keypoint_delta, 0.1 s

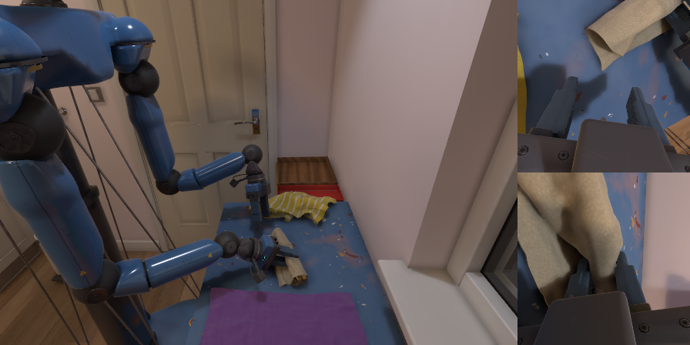R 72 655 617, 85 49 21, 48 -87 12, 27. L -18 610 776, 11 89 -45, -43 -36 -83, 58. Base. Camera 1504, -2 48 87, 100 5 0

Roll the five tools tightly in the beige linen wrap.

R501502500500496501496504500 L503499511506483481494501488 B500500500
